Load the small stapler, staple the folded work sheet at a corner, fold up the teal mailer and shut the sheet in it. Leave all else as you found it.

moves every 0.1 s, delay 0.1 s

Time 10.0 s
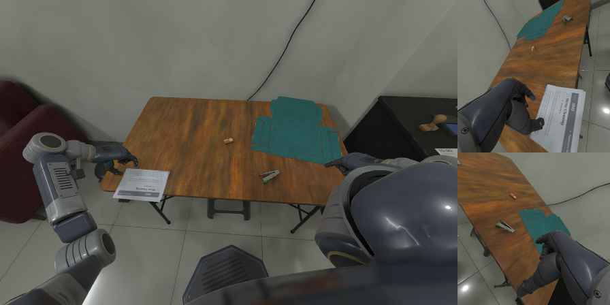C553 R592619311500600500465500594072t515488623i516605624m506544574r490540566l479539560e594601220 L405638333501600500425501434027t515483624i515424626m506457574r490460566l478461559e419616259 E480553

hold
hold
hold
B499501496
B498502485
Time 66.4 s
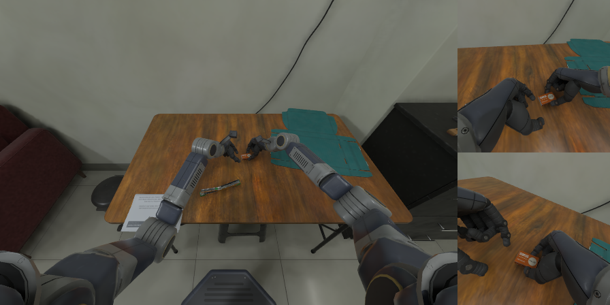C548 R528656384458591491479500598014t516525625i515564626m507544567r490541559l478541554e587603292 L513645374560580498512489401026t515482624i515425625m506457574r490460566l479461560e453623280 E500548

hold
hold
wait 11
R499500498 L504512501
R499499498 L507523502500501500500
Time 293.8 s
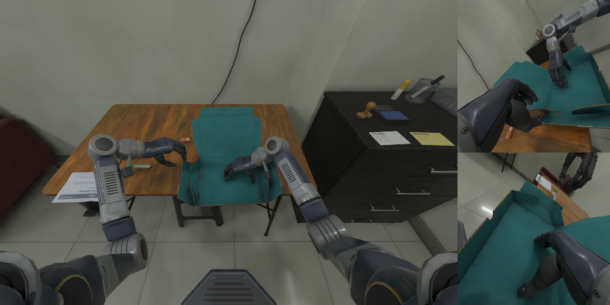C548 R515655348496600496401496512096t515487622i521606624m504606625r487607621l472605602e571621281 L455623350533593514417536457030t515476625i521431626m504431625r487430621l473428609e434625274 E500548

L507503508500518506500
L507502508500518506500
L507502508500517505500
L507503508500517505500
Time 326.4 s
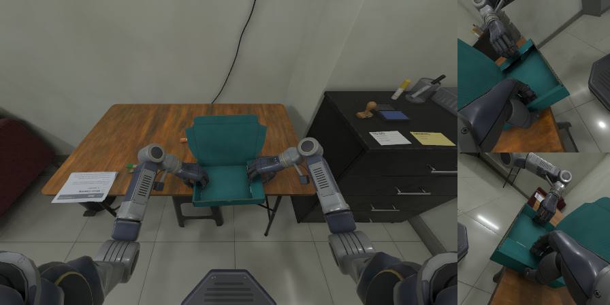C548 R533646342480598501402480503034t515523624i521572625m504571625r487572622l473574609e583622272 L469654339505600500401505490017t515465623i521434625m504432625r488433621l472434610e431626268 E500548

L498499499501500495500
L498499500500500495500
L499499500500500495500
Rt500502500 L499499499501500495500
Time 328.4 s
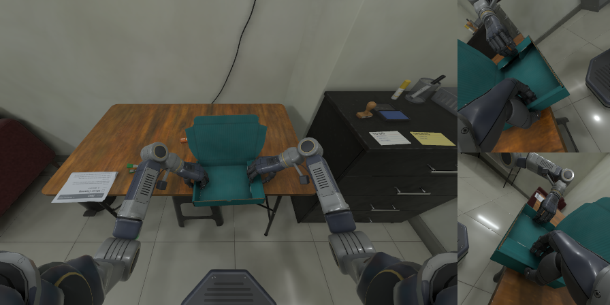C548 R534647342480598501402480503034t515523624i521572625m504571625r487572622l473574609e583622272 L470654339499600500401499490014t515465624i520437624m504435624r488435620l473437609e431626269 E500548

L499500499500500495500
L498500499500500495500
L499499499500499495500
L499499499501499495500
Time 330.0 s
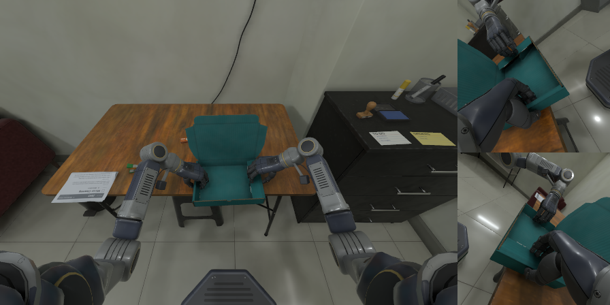C548 R534646342480598501402480503034t515522624i521572625m504571626r487572622l473574609e583622272 L469654339496600500401496490013t515465623i520437624m504436624r488435620l473437609e431625270 E500548

Rm501498500 L502500500499500510500
L502500499499500510500t503476490i500512496m500505498
L501499499499499509500
L500500499499499506500
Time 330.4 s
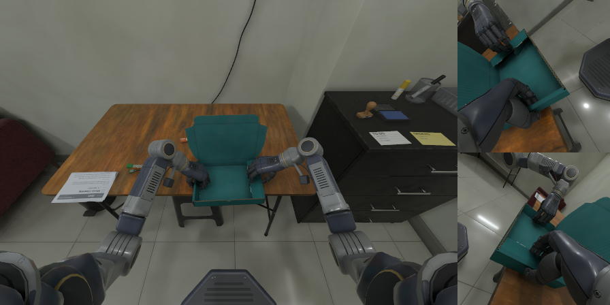C548 R534646342480598502402480503034t515522624i521572625m504571626r487572622l473574609e583622272 L470654339482598498402482490014t515466624i520438624m504436623r488436620l473437609e431624273 E500548

Rm500498500 L500500499500500503500
Lt503474489i500511497
hold
hold
Rm500499500 L499500500500500499500
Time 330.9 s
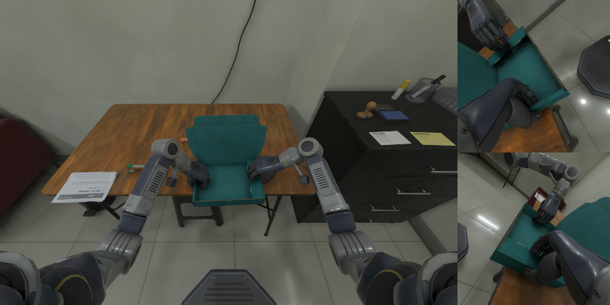C548 R534646342480598502402480504034t515522624i521572625m504571625r487572622l473574609e583622272 L470654339480598498402480490014t515466624i520438624m504436623r488436620l473437609e431624273 E500548

L498500499500500496500
L498500499500500495500
Rt500501500 L499499499501500496500
Rm500498500 L499499500501500496500
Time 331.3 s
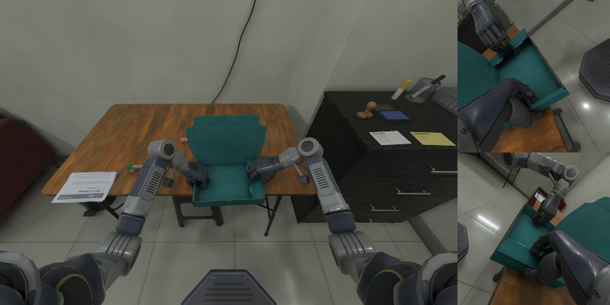C548 R534646342480598501402480503034t515523624i521572625m504572625r487572622l473574609e583622272 L470654339486599498401486490014t515466624i521437624m504436623r488436620l473437609e431624272 E500548

L499499500501500495500t503473488i500513496m500506499r500501500
L499499499500500495500
L499499499500500495500
L499500499501500494500
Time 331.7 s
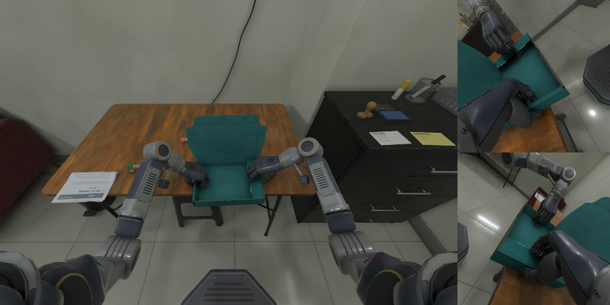C548 R534646342480598501402480504034t515522625i521572625m504571625r487572622l473574609e583622272 L470654339494600499401494490013t515465624i521437624m504436624r488435620l473437609e431625270 E500548

L499500499501500494500
L499499499500500495500
Rt500502499 L499499499500500495500
L499499499501499495500
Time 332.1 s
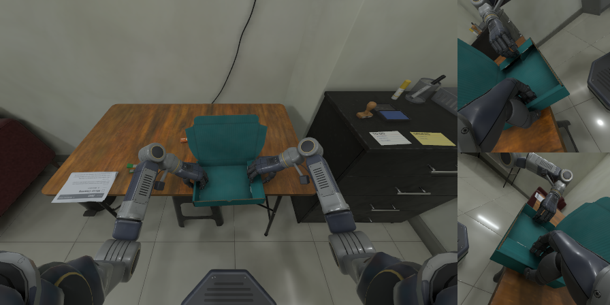C548 R534646342480598501402480504034t515522625i521572625m504571625r487572622l473574609e583622272 L469654339504600500401504490013t515464623i521437625m504436625r488435621l473437609e431626268 E500548

L500499499501500495500t503475490i499514495m501508498r500503499
L500499499501500494500
L499500500501500494500
Rt500502500 L499500500500500494500
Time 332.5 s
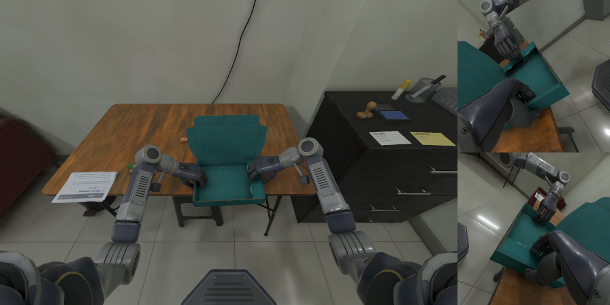C548 R534646342480598501402480503034t515522624i521572625m504571625r487572622l473574609e583622272 L469654339512599501401513490011t515463623i521437625m505436625r488435621l473436609e431627266 E500548

Rm500499500 L500499499500499494500
L500499499501499495500
Rm500500501 L500499500501500495500
L500499500501500496500t502478490i500514495m500507496l500502500
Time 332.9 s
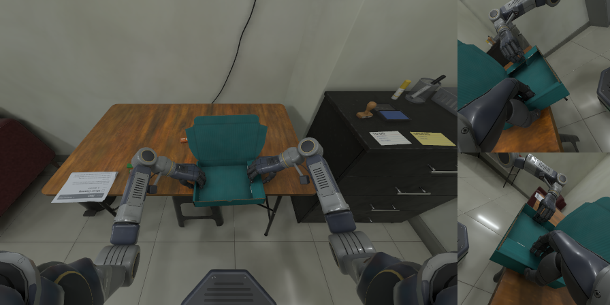C548 R534647342480598501402480504035t515522624i521572625m504571625r487572622l473574609e583622272 L469654339520598502403520490010t515462623i521438624m505436625r488435621l473435609e432627265 E500548

Rt500503500
hold
hold
L502499499499499506500e496497503
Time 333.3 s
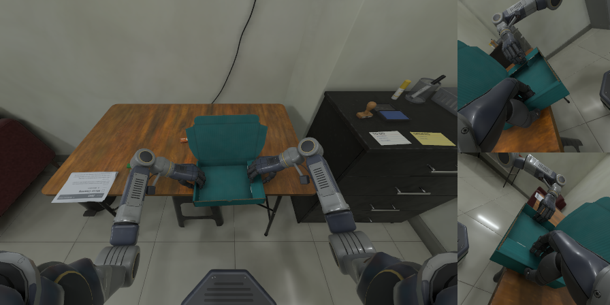C548 R534646342480598501402480504034t515522624i521572625m504571625r487572622l473574609e583622272 L469654339522597502403523490010t515462623i522438624m505437625r488435620l473435609e432627265 E500548

Rm500500501 L503499499499499512500
L503498500499500513500t502478491l500503499
Rm500501501 L504498500499500514500
L504499500499500514500
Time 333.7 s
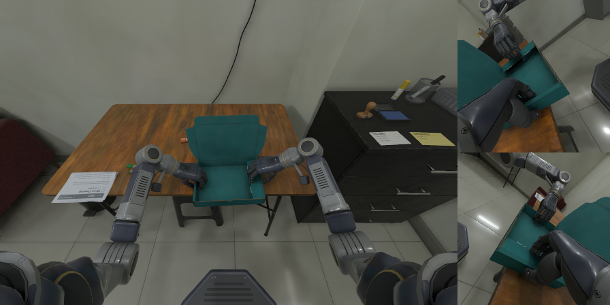C548 R534647342480598501402480504034t515522624i521572625m504571625r487572622l473574609e583622272 L469654339503600501401503490010t515463623i522439624m505437624r488437620l473438608e430626268 E500548

Rt501503500 L503499500498500514500i499512496m500505498l499500500
L503500499498500514500t502475490m500506499r500501500
L503500499499500514500
L503500499499500514500
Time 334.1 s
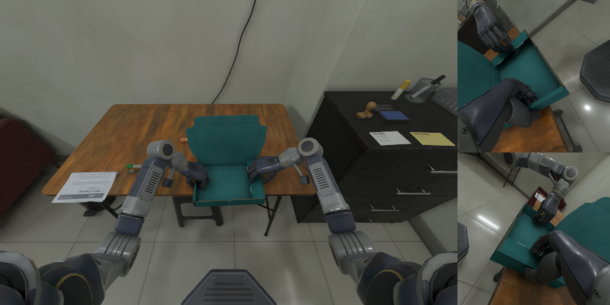C548 R534647342480598501402480504034t515523625i521572625m504572625r487572622l473574609e583622272 L470654339485599498402484490010t515464624i522440624m505438624r488437620l473438608e430624272 E500548

L502500500499500513500t503473488
Rt500502499 L500500500499500505500
L499499499500500497500
L498499499501500493500
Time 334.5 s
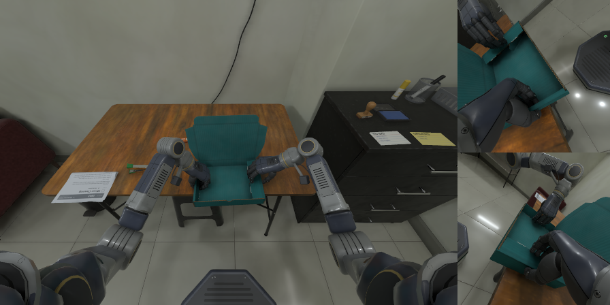C548 R534647342480598501402480503034t515523624i521572625m504572625r487572622l473574609e583622272 L470654339474596497404473490009t515464624i522441624m505439624r488438620l473438608e430623276 E500548

Rt500501500 L499499499501500492500
L499499499501500493500
L499499499501500493500
L499499499501500492500
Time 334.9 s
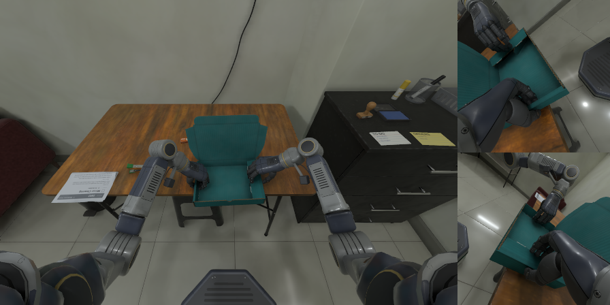C548 R534647342480598501402480504034t515522624i521572625m504571625r487572622l473574609e583622272 L470654339487599499401487490008t515463624i522441624m505439624r488438620l473438608e430624271 E500548

L499500499501500492500
L499499499501500492500t502473488i499512496m500506498r500500501
L499499499500500492500
L500500499500500492500
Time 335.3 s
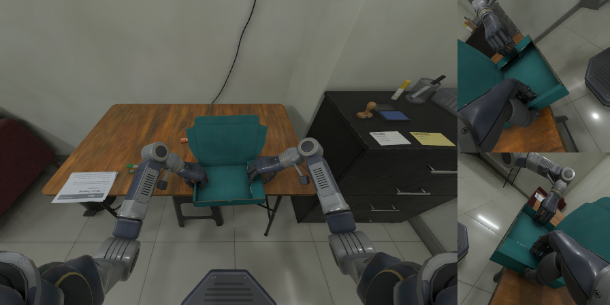C548 R534647342480598501402480504034t515522624i521572625m504571625r487572622l473574609e583622272 L469654339499600500401499490007t515462624i522440624m504439625r488437621l473438608e431626269 E500548

L500499500501500492500t503475489r500503499
Rt501502500m500501500 L500499499501500492500
L500500499501500492500
L500500499501500492500
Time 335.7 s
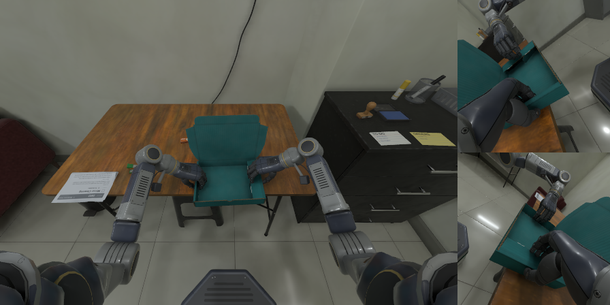C548 R534647342480598501402480504035t515522624i521572625m504571625r487572622l473574609e583622272 L469654339510600501401510490006t515461623i521441624m504439625r488438621l472437609e431627267 E500548

L500499499501500492500
L500499500501500492500
Rt501503499 L500499500501500492500
L500499499
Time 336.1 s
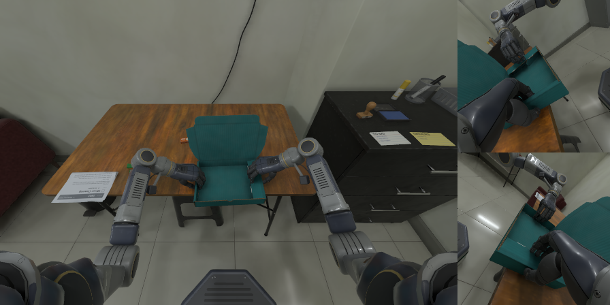C548 R534647342480598501402480504035t515522624i521572625m504571625r487572622l473574609e583622272 L469654339523597502403523490004t515460623i521441624m504440625r488438621l472435609e431627265 E500548

Rm500501501
Rt501504500 L501499500500499499500t502478491i499513495r500503499l501503500
Rm499502502
hold
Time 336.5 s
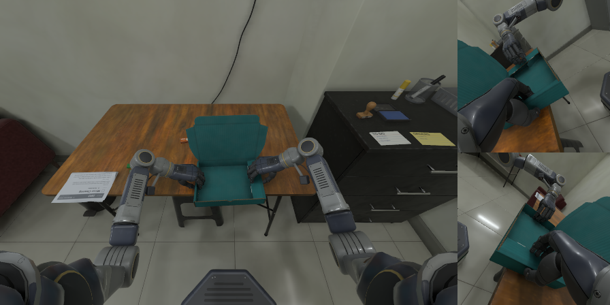C548 R534647342480598501402480504035t515522624i521572625m504571625r487572622l473574609e583622272 L469654339524597502403524490004t515460623i521441624m504440625r487438621l473435609e431627265 E500548

L502499499500500503500
Rm500502501 L503499499500500507500
L503499500499499509500t502478490r501504499l501504499
L504500500499499509500
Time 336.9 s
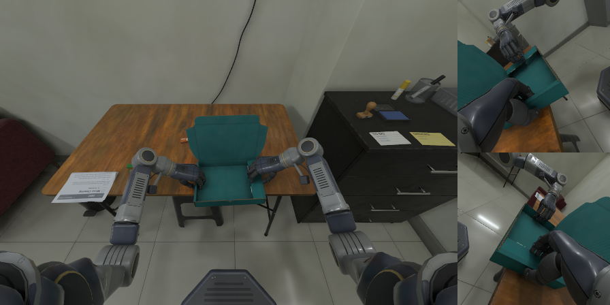C548 R534647342480598501402480504035t515522625i521572625m503572625r487572622l473574609e583622272 L469654339515599501402515490004t515460623i521441624m504440625r487438621l473436609e431627266 E500548

L504500499499500509500
Rt501504499 L503500499499500508500
Rm501501501 L503500499500500505500
Rt501505499
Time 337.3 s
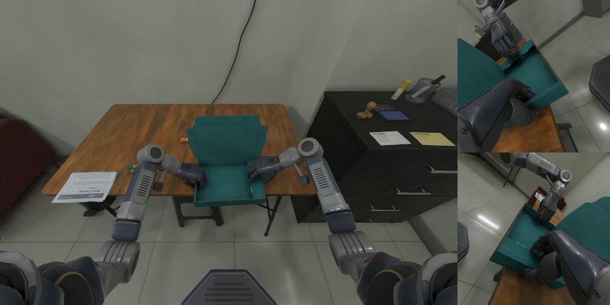C548 R534647342480598501402480504035t515522624i521572625m504572625r487572622l473574609e583622272 L469654339504600501401504490004t515460623i521442624m504440624r488439620l473438609e431626268 E500548

hold
hold
L501499499500500498500t501488496i499506498m500502499r500502499
L501498499500500496500t500499500i500501500m500501500r500501500l501500500
L501497499500499495500t500501500i500498500m500498500r500498500l500498500
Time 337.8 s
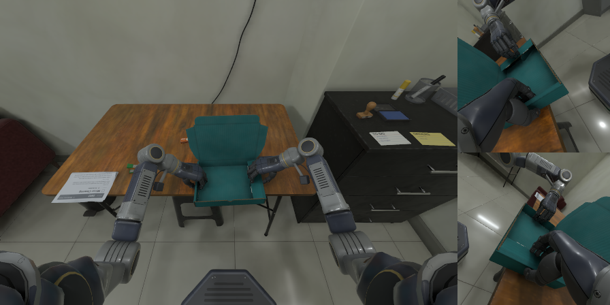C548 R534647342480598502402480504035t515522624i521572625m504572625r487572622l473574609e583622272 L469654339505600501401505490004t515461624i521442624m504440624r488439620l473438609e431626268 E500548

Rt500505500 L500494499500499496500t500502500i500497500m500497500r500497500l500497500
L500487499500500500500t500502499i500496500m500496500r500495500l499495500
L501480500500500505500t500506499i500496500m500496500
Rm500499500 L501477500499500507500t500507500i500497501m500498501r500498501e492492514
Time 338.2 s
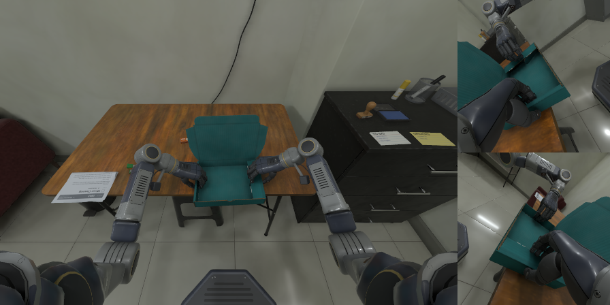C548 R534647342480598502402480504035t515522625i521572625m504572626r487572622l473574609e583622272 L469650339508600501401508490013t515465624i521438625m504437624r488436621l473434609e430626269 E500548

Rm500499500 L499477499499500506500
L492485499497501503500i500499501l500499500
Rt500504499 L487493499495502501500i500499500
Rm500498500 L489500499496501500500m500499500
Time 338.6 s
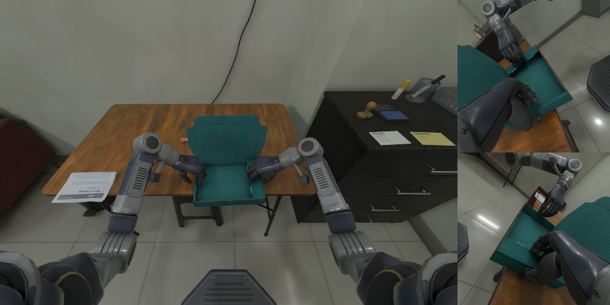C548 R534647342480598501402480504034t515523625i521572625m504573626r487572622l473574609e583622272 L467642339501600497400501490021t515472624i521436626m504435625r488434621l473433609e427622274 E500548

L496505499
Rt500504499 L499507499
Rm500498500 L500506499
L500507500
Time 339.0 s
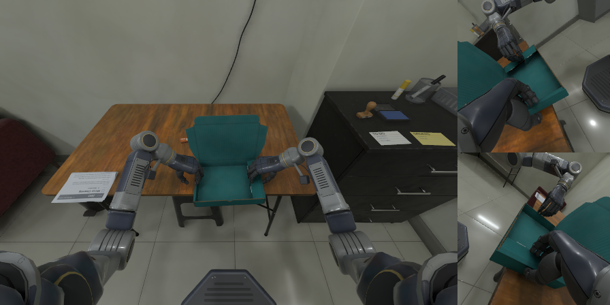C548 R534647342480598501402480504035t515523624i521572625m504572626r487572622l473574609e583622272 L465644339501600495400501491021t515472624i521435625m504435624r488434621l473432609e427622274 E500548

L499508500
L499508499m499498502
Rm500497500 Li500498501
L498508500m499496503
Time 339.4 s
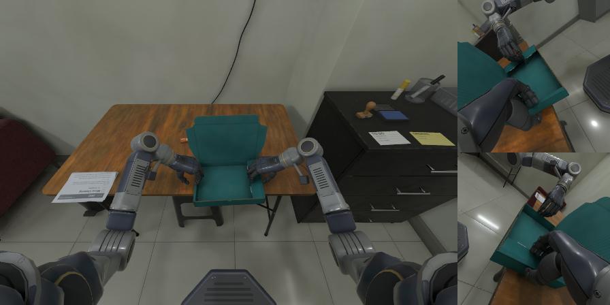C548 R534647342480598502402480504034t515523624i521572625m504572626r487572622l473574609e582622272 L466644339502600496400501491020t515472624i521436625m504437624r488434621l473432609e427623274 E500548

Li500497501
Rm501497499
R501497500499500500500t501503500 Li500497501m499495503
R502493500499500502500 Li500496501m500494504
R503489500500500503500
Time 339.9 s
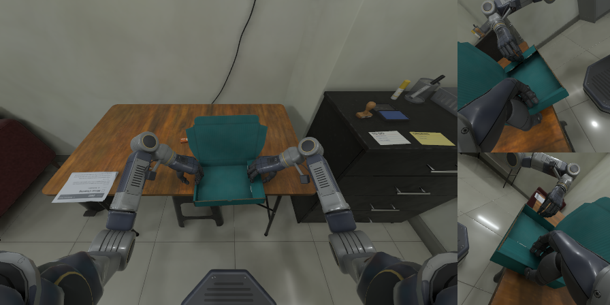C548 R534646342479598501402479504034t515523624i521572625m504571625r487572622l473574609e583622273 L466644339502600496400502491020t515472624i521436625m504437624r488434621l473432609e427623274 E500548

R503489500500500503500m500498500 Lm500493504
R502493500t501501500m500499500 Li500496501
R500499500t500498500m500501500 Lm499493504
R498505500500500499500m500502500 Li500496502m499492505
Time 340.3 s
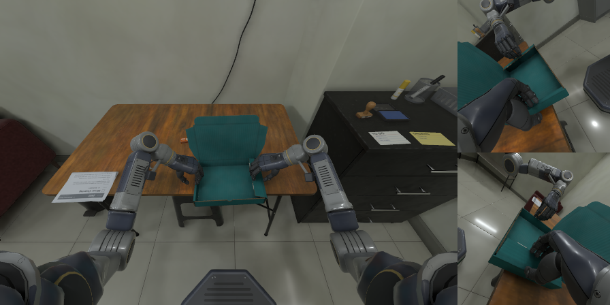C548 R535642342476597501403476504031t516525624i521571625m504569625r487572622l473574609e583621273 L466644339502600496400502491021t515472624i521436625m504436624r488434621l473432609e427623274 E500548

R496510500500500497500i499501500e502499500 Li500495502
R496511500500500496500t500499500
R497512501500500496500t500499500 Li500495501m499491505
R498513500500500494500i500499500
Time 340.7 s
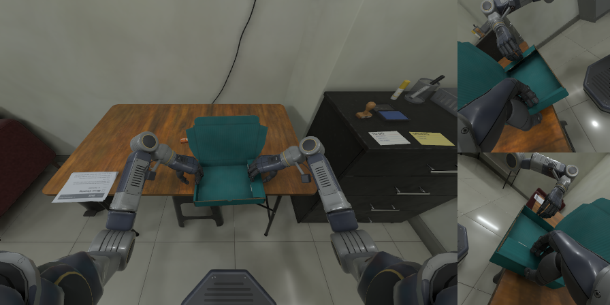C548 R534646342480598501402480503035t515522624i520572625m505571625r487572622l473574609e584621273 L466644339502600496400502491021t515472624i521435626m504436625r488434621l473432609e427623274 E500548

R499512500500500492500m499500501
R500510501499500492500 Li500495500
R501508501499500492500 Li500501499m499490505
R501507500 Li500503499m499489505
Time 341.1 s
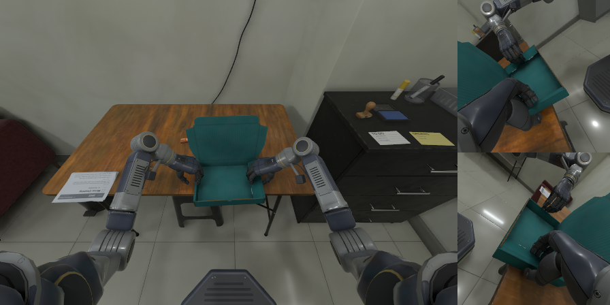C548 R534649342490599501401490503034t515522624i521571625m504571625r487572622l473574609e584621274 L466644339502600496400502491023t515472624i521431626m504437625r488434621l473432609e427623274 E500548

R500504500m500501501 Li500503499
Rm500500501 Li500502500m499488505
hold
R501503500500501498500 Lm499487505
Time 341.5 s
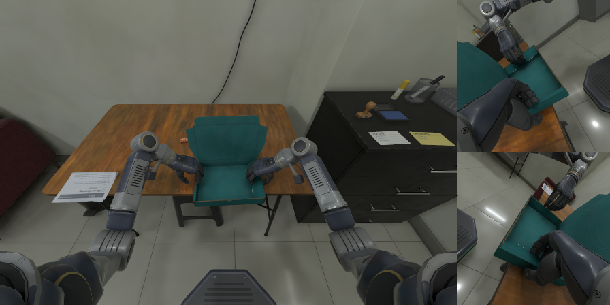C548 R534650342492600501400492503035t515522624i521571625m504572625r487572622l473574609e583620274 L466644339502600496400502491021t515472624i521434626m504436625r488434621l473432609e427623274 E500548

R501505500500501496500
R502507501499500493500 Lm499487505
R502508501499499492500 Lm499487505
R501509501499499493500m500498500 Li500501499m499486505
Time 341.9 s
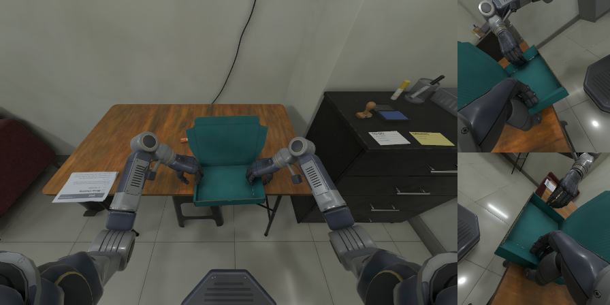C548 R535652343500600501400500503035t515522624i521571625m504573626r487572622l473574609e584620275 L466644339502600496400502491022t515472624i521434626m504436625r488434621l473432609e427623274 E500548

R500509501499499496500
R501508501500498498500m501498500
R502506501500498499500 Lm499486505
Ri501499500
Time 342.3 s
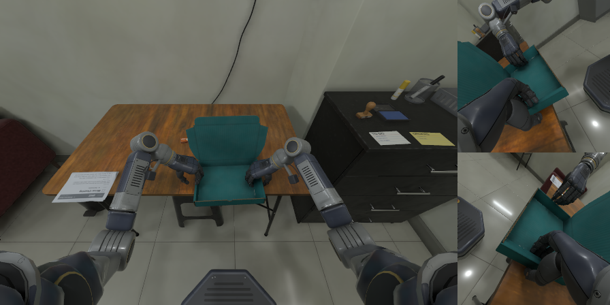C548 R535654343503600500400503500035t515522624i521572625m504572626r487572622l473574609e583619277 L466644339502600496400502491022t515472624i521435625m504435625r488434621l473432609e427623274 E500548

Rm500498500
Li500500501m499486506
Rt500504500i499500500r500496500l500496500
R502503500i499500500m500499500r500495500 Lm499485506
R502503500500500498500t500504500r500499500l500496500
R503502500t500504500r500501500l500495500
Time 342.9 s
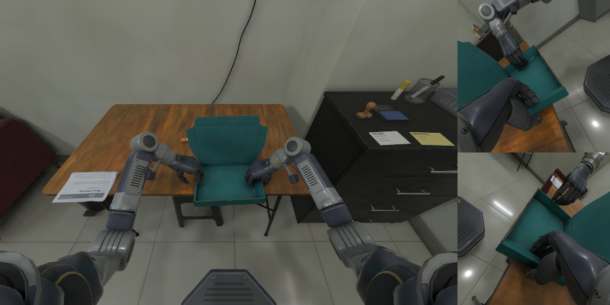C548 R535654343503600500400503500032t515525624i521572625m504572625r487570622l473571609e583619277 L466644339502600496400502491022t515472624i521434626m504435625r488434621l473432609e427623274 E500548

Rt500504500l500495500 Li500501499
R503502500499501498500t500504500l500495500 Lm498485506
Rt500505499i500496499m500497499r500498499l500502500
R503502500500500498500t501515495i500490498m500493498r501496499
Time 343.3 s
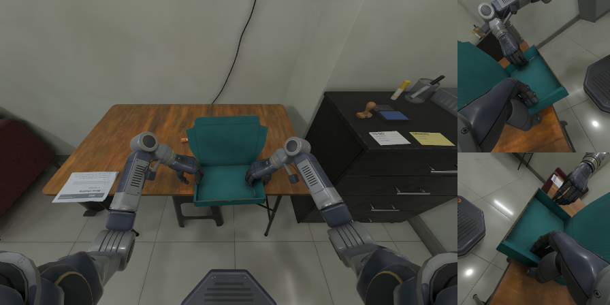C548 R535654343504600500400504500031t515528624i521573625m504573626r487572622l472566609e584619277 L466644339502600496400502491022t515472624i521434625m504435625r488434621l473432609e427623274 E500548

R503502500500500497500t503526490i500484496m500490497r501495499
R502501500500500495500t503527489i500483496m500489497
R500500500500500493500t503525490r500496499l500499500
R499500500500501491500i500486496m500491497r500496499
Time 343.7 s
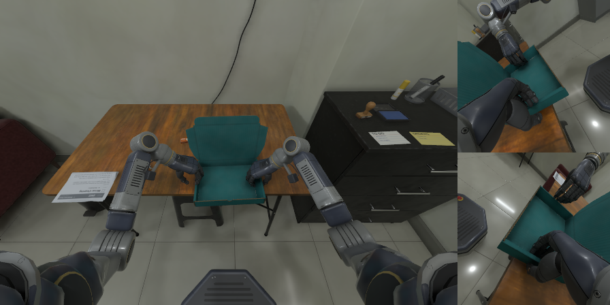C548 R536654343509600500400509500021t515533623i521568624m504570625r488569621l472569609e583618278 L466644339502600496400502491022t515472624i521434625m504435625r488434621l473432609e427623274 E500548

R499500500500501491500t503525490m500491498l500498500 Li500501500
R499501500500500491500t503526489i499486497l500498500 Lm499484506
R499500500500500490500
R500500500500500490500t503528488i499489497 Li500501500
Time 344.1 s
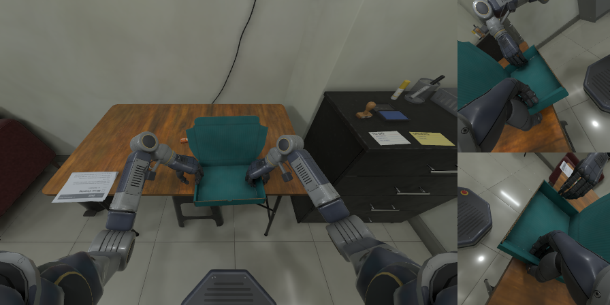C548 R536654343519598500402519500020t515532624i521566624m504567624r488567621l472567609e583617280 L466644339502600496400502491022t515472624i521434625m504435625r488434621l473432609e427623274 E500548

R500501500500500492500
R501501500501500497500
R502501500501500503500
R503501501500500506500
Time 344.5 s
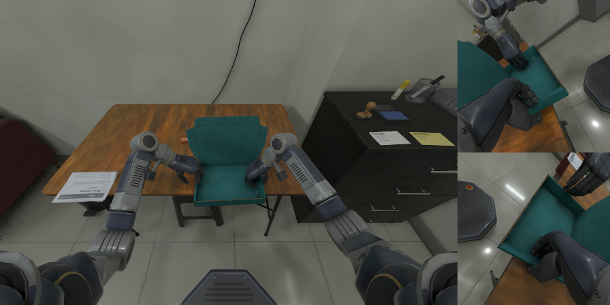C548 R536654343526597500403526500020t515532624i520566624m504567624r488567621l472566609e583617281 L466644339502600496400502491022t515472624i521434625m504435625r488434621l473432609e427623274 E500548

R503500501500500506500 Li500502500
R502500500500501506500
R502500500500501507500
R502500500500500507500
